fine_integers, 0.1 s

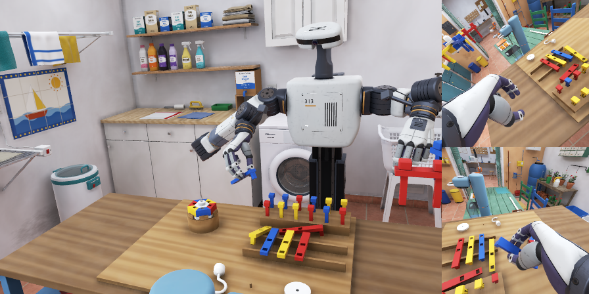R 590 -172 184, 35 42 -84, 81 -58 5, 16, tips 16 32 124, 24 62 125, 6 63 126, -10 43 56, -22 41 51. L 561 256 219, 0 -16 -99, -98 20 -3, 34, tips 15 -23 124, 24 -72 125, 7 -71 125, -10 -40 66, -21 -39 60. Base. Camera 1552 170 570, -88 -38 -28, -38 92 -8
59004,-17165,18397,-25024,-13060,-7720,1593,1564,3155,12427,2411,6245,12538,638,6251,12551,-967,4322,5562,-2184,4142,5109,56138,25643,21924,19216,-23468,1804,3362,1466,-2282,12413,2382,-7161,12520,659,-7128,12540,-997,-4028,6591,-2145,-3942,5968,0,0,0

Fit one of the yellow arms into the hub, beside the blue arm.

58775,-24038,16846,-27859,-11464,-4806,102,1713,4868,11869,2283,5454,12309,581,5284,12157,-976,4258,5584,-2131,4096,5149,56001,25893,23055,19297,-23921,1278,3269,1478,-2237,12415,2382,-7061,12520,659,-7030,12540,-1000,-4030,6590,-2102,-3946,5942,2,0,-1
